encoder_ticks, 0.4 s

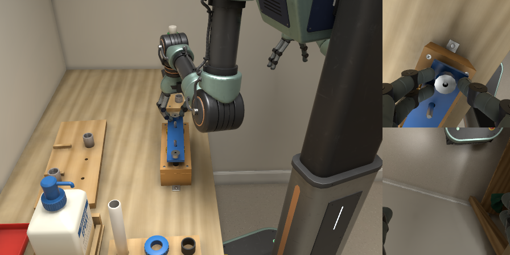R joints -1 -7 115 -7 -114 -93, 395 -212 188, 0 0 -100, 0 100 0, 126, tips 0 -75 146, 12 74 147, -12 74 147. L joints -17 7 117 7 -99 97, 321 264 115, 0 0 -100, 6 -100 0, 27, tips 0 22 145, 12 -21 146, -12 -22 147. Torso joints 872. Base. Camera -568 579 751, 74 -31 -59, -38 -93 1
2036,1970,3357,1963,753,988,126,0,-75,146,12,74,147,-12,74,147,1852,2129,3375,2126,918,3146,27,0,22,145,12,-21,146,-12,-22,147,872,0,0,2048

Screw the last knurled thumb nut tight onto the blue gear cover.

2036,1969,3357,1961,753,987,126,0,-75,146,12,74,147,-12,74,147,1852,2130,3375,2126,918,3145,18,0,21,146,12,-15,147,-12,-13,147,872,0,0,2048
